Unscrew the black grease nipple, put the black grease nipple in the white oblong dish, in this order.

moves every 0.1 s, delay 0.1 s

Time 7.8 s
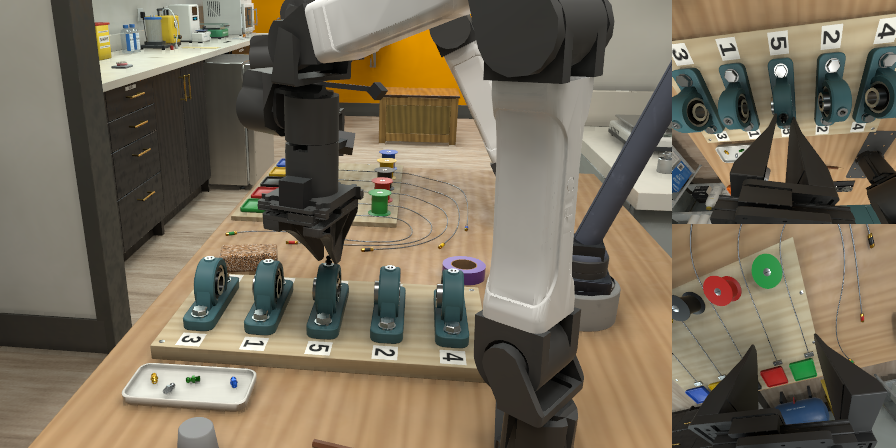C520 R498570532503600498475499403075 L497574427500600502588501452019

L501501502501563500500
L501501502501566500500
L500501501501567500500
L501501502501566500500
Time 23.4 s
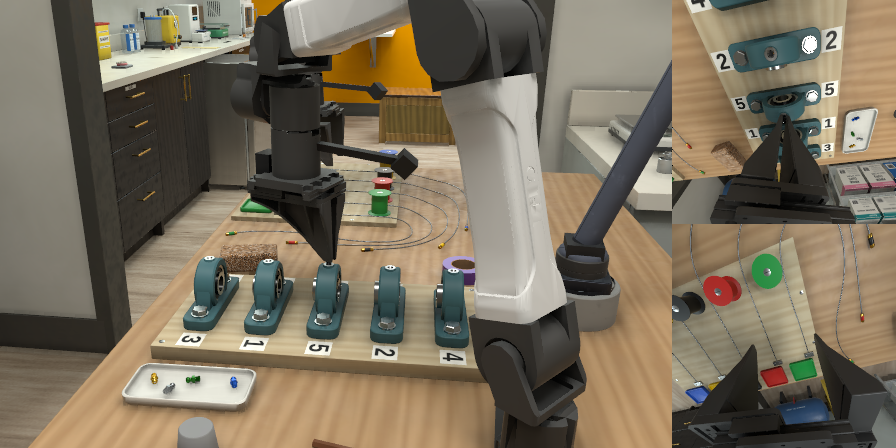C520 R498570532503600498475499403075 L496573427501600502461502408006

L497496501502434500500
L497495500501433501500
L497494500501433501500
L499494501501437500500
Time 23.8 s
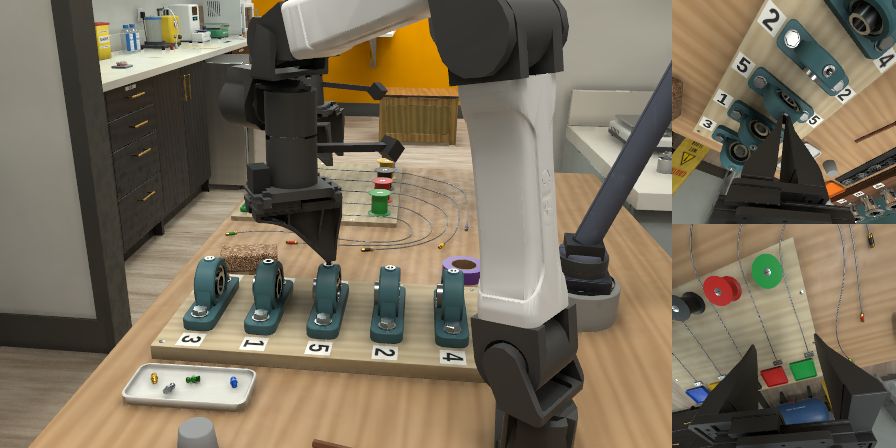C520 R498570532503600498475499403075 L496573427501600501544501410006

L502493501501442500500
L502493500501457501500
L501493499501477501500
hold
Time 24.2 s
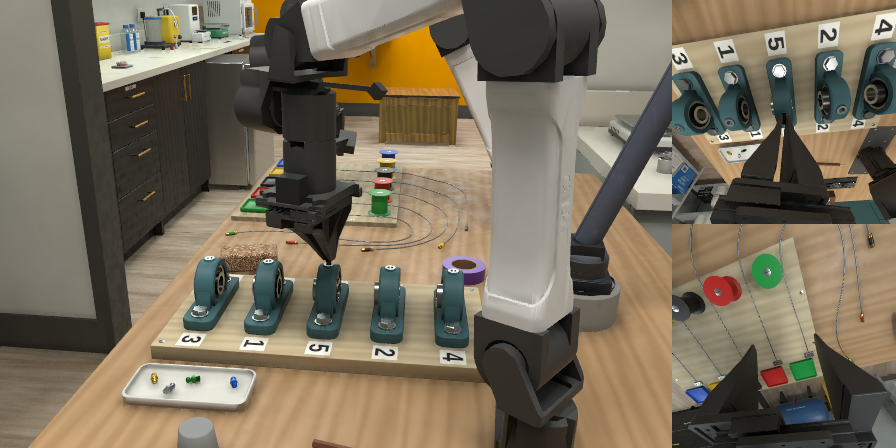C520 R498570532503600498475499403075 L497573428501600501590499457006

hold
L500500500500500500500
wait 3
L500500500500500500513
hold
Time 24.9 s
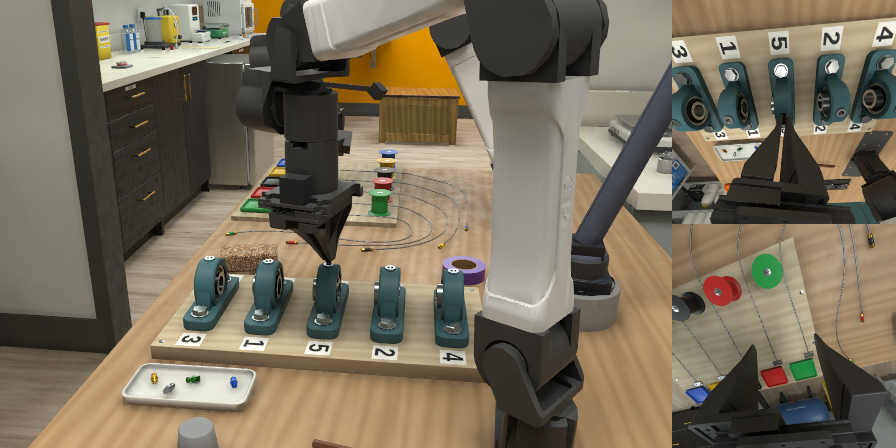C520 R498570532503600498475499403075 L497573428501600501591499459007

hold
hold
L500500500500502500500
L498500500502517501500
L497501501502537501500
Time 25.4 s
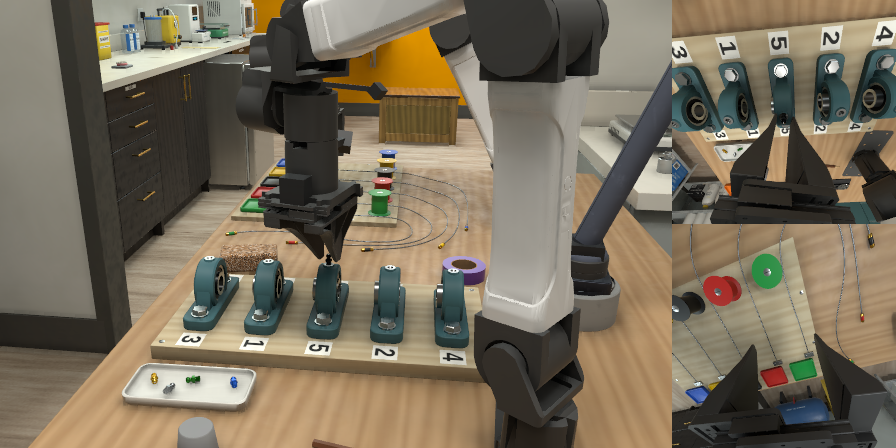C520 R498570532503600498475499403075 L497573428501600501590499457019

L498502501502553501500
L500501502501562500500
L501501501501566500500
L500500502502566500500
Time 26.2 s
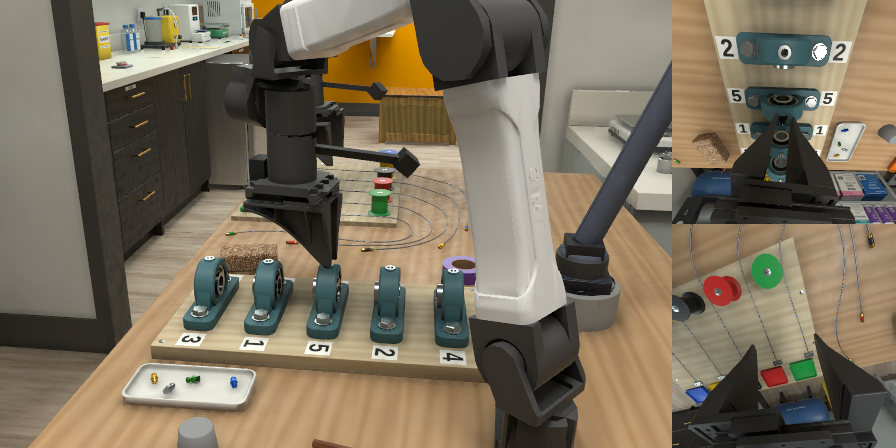C520 R498570532503600498475499403075 L497574427502600501459502409019

L500499502502566501500
L500497503503567502500
L501497503503567502500
L502498502503566502500
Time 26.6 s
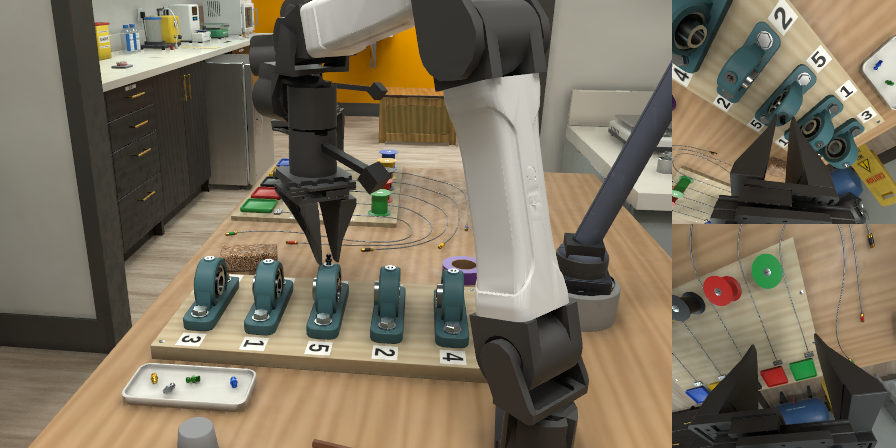C520 R498570532503600498475499403075 L496574428501600502404502473019

L503498501503565502500
L502497502503566502500
L503498502502567502500
L503499502502566502500
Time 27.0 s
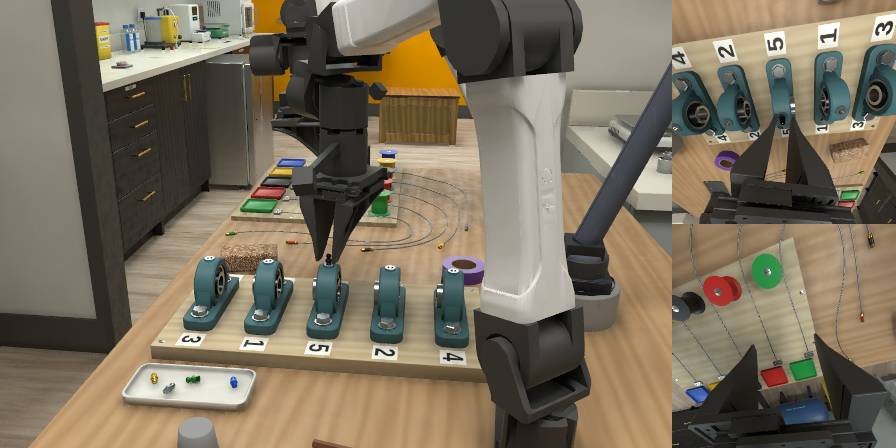C520 R498570532503600498475499403075 L496574428501600503417499555019

L501499501501562502500
L499498500502554502481
L499498500502537501500
L500499499501517501500
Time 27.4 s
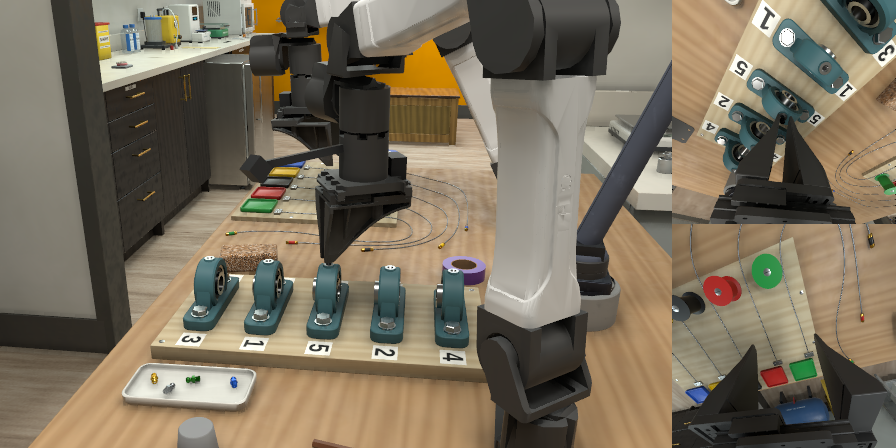C520 R498570532503600498475499403075 L496574428502600502477498597006

hold
L499499500501499501500
L500501501500483499500
L502502501498463498500
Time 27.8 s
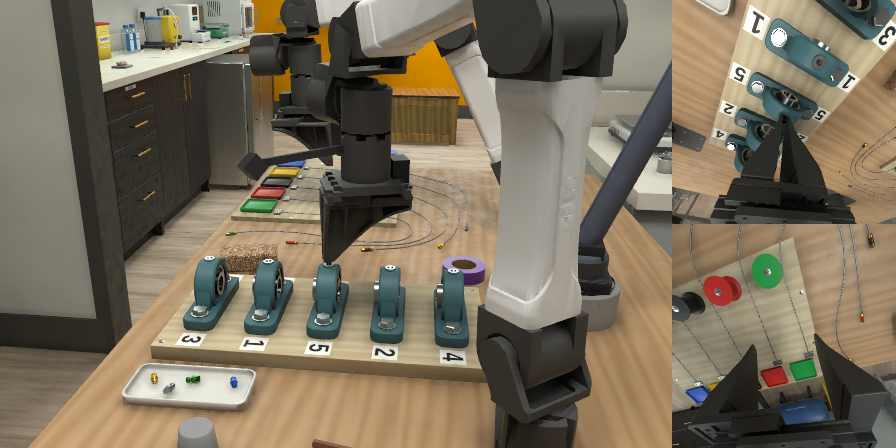C520 R498570532503600498475499403075 L496574428502600502484498599006

L500503500497446498500
L498503498497437498500
L498503498497434498500
L499503499497434498500
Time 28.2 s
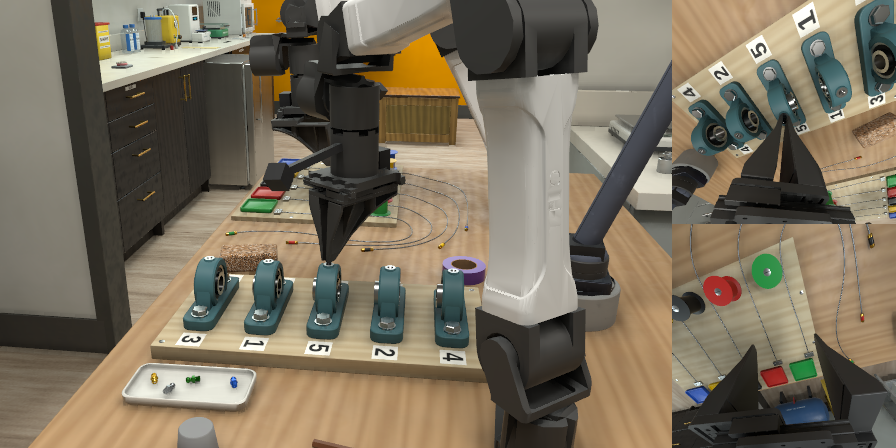C520 R498570532503600498475499403075 L496574427502600502424500565006

L499503499497434499500
L500503499498434499500
L500503499498433499500
L499502499498434498500
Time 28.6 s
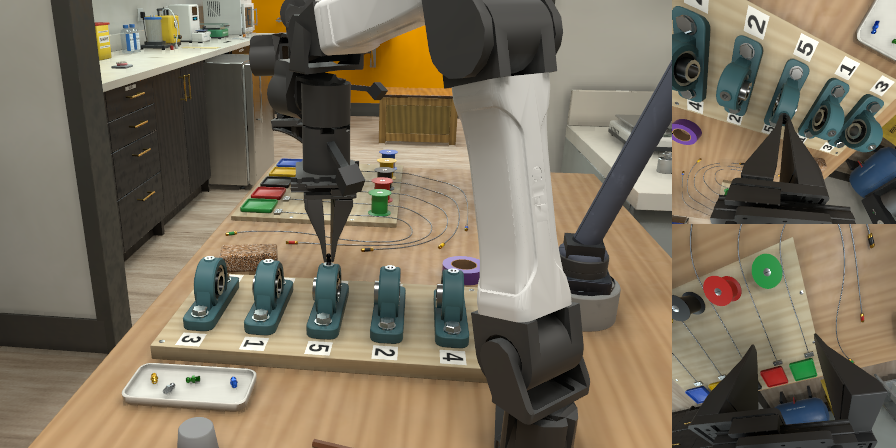C520 R498570532503600498475499403075 L496574427501600503401502485006

L499500500499433498500
L498498500500434499500
L498498500501434500500
L498497499501433500500
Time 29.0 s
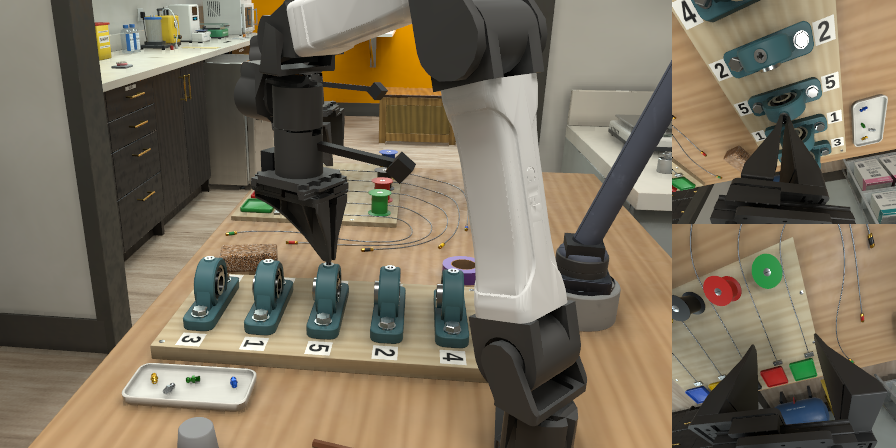C520 R498570532503600498475499403075 L496574427501600503438503421006

L498495499501433500500
L498494500500434499500
L499493499500434499500
L500494497499435499500
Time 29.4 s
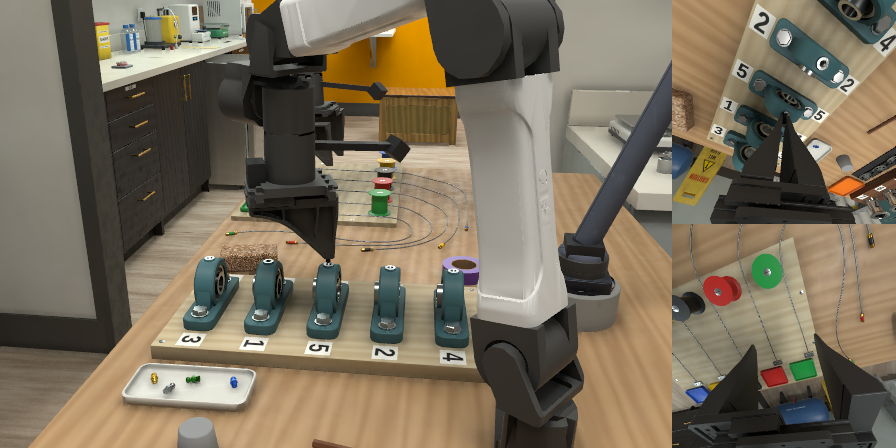C520 R498570532503600498475499403075 L496572428500600503531503405006

L503494497499439499500
L504495498499445499500
L503497498499463499500
L503499498499483500500
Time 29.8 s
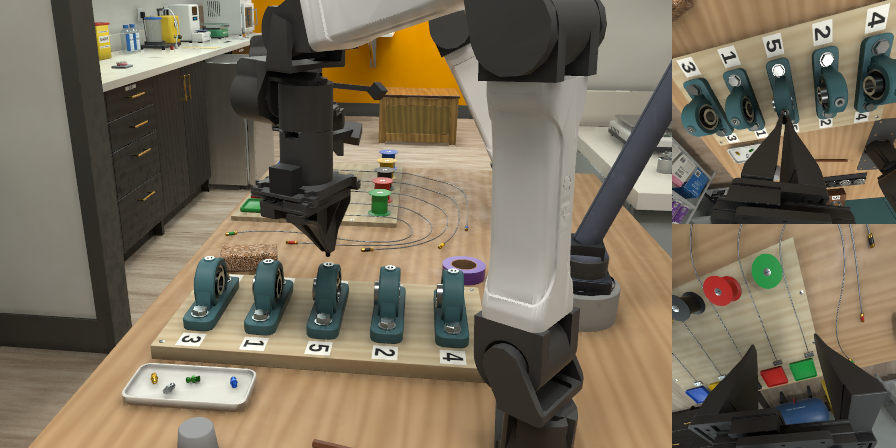C520 R498570532503600498475499403075 L496570428500600503588501452006

hold
hold
L494492492500498501500
L485486484501495502500
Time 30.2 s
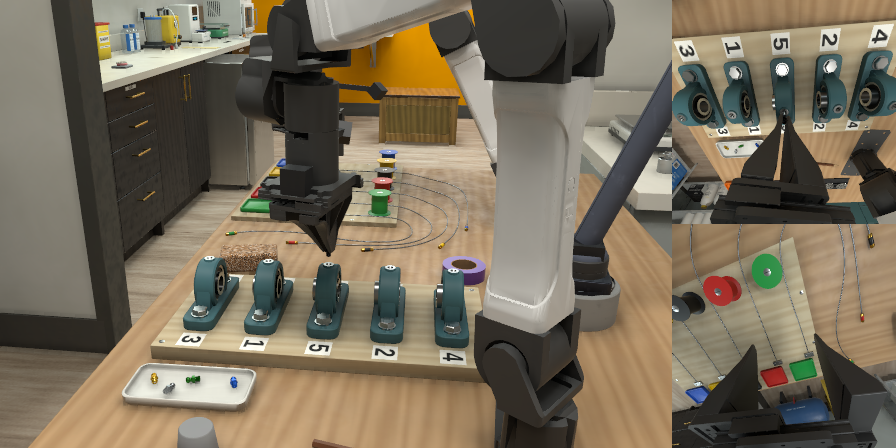C520 R498570532503600498475499403075 L496570428500600502592500460006

L476488471500491501500
L470496461500487501500
L464507456499486500500
L463516455499486500500
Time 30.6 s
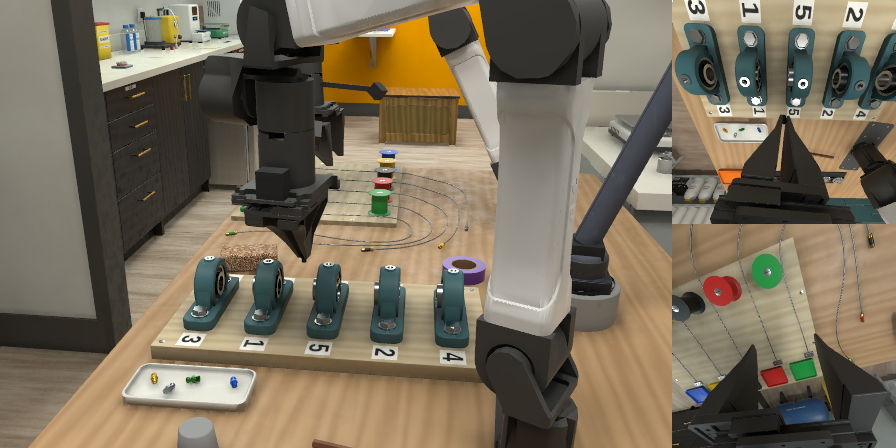C520 R498570532503600498475499403075 L487569417500600502596500472006

L464522454499485499500
L466527454499485498500
L470532459499486498500
L474535465499487498500
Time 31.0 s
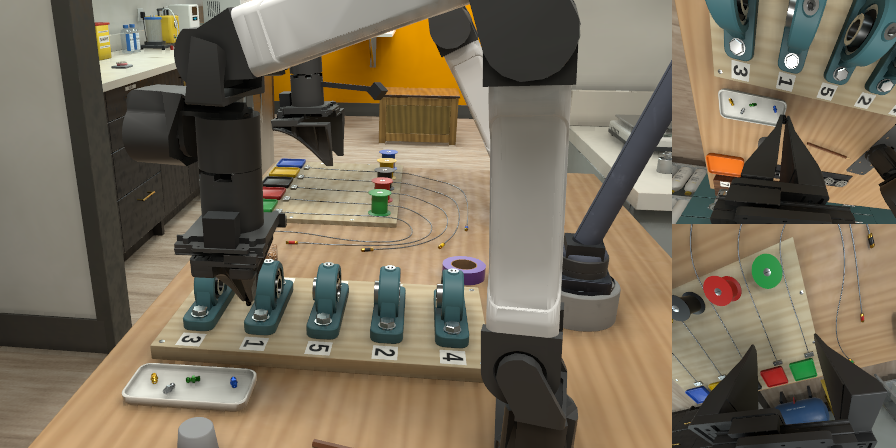C520 R498570532503600498475499403075 L473576401499600502600501491006

L480534473499488498500
L486530480500489499500
L492524487500492499500
L497518492500494499500
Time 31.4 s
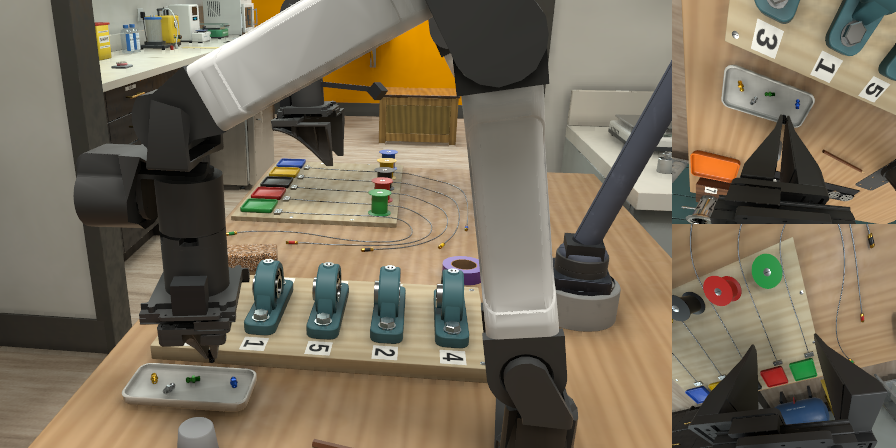C520 R498570532503600498475499403075 L466586392499600501600500505006

L499512496
L501508497
hold
hold
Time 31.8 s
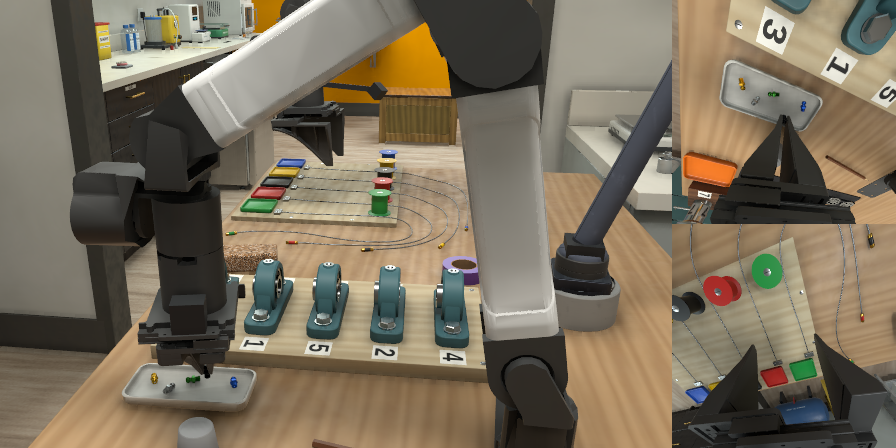C520 R498570532503600498475499403075 L465589391499600501600501508006

L501510498
L501514498
L501516498
L501513498500499499500
L502511498
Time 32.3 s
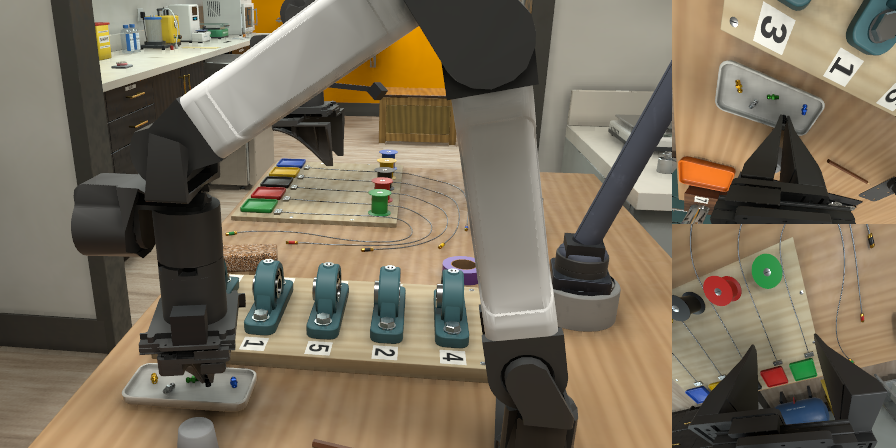C520 R498570532503600498475499403075 L465592391500600501600500508006

L502509498
hold
hold
L500500500500500500500
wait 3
L500500500500500500512
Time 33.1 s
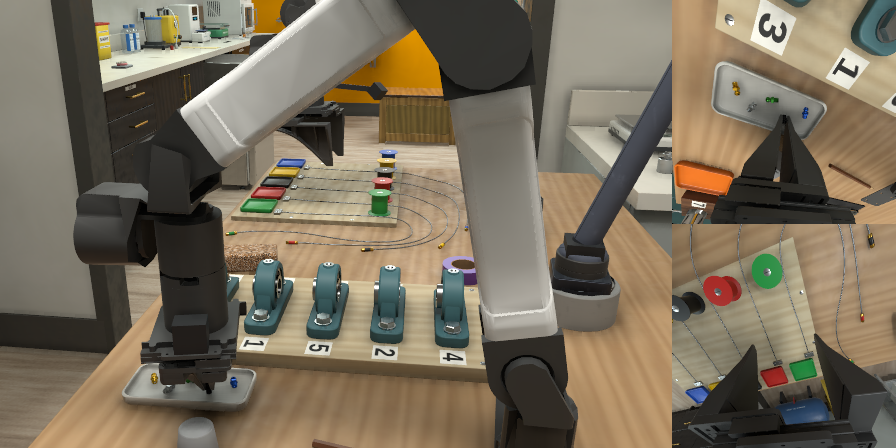C520 R498570532503600498475499403075 L465594391499600501600501508006

hold
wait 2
L500500499
L499493499500499500500
L497484499500499501500
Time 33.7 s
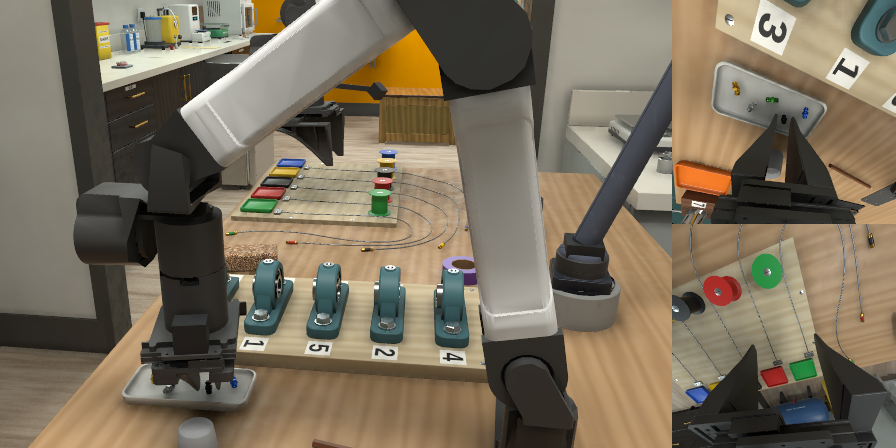C520 R498570532503600498475499403075 L465594391499600501600501508018

L496472499
L496462500501500503500
L496457500
L498458499500500503540
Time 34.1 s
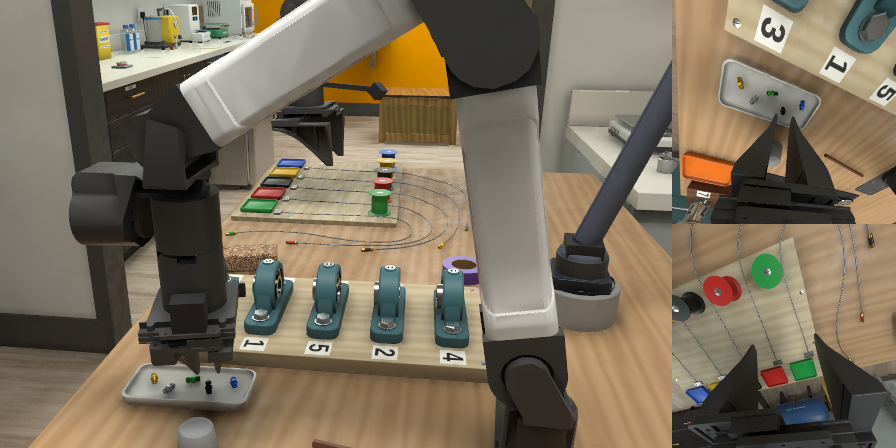C520 R498570532503600498475499403075 L466587391500600501600500508018

L498464499500500502540
L499471499500500501540
L499481500501500501523
L499488499
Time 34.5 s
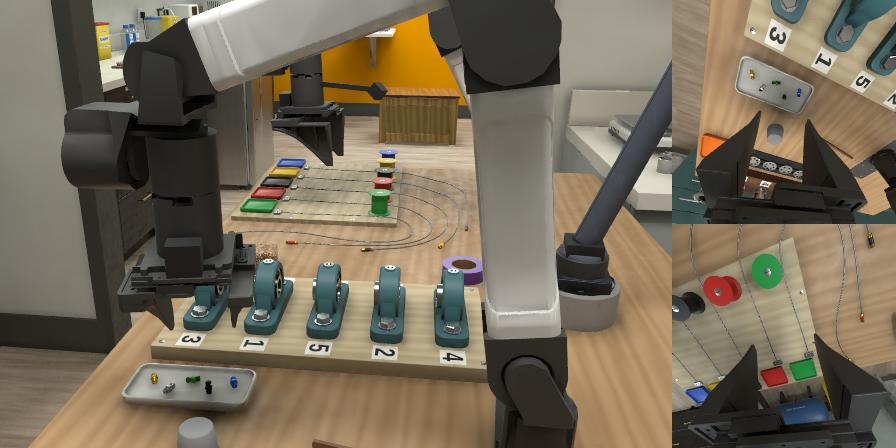C520 R498570532503600498475499403075 L465575391499600501600501508060

hold
hold
hold
hold
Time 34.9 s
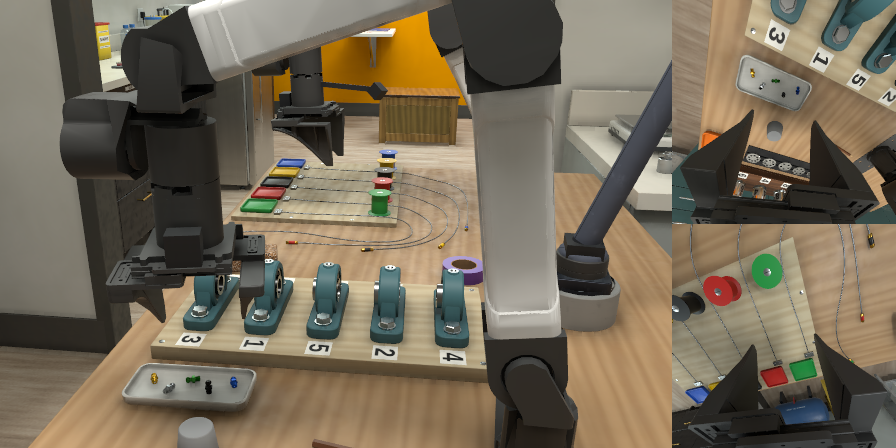C520 R498570532503600498475499403075 L466574391500600501600500508075

hold
hold
hold
hold
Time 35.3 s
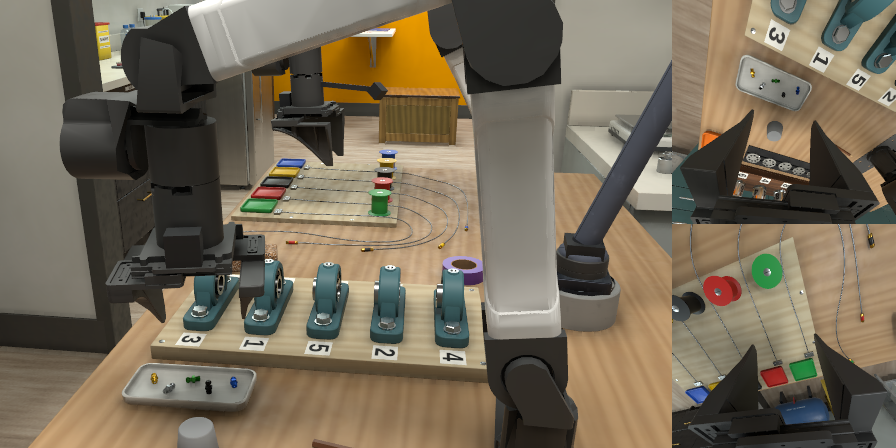C520 R498570532503600498475499403075 L466574391500600501600500508075

done
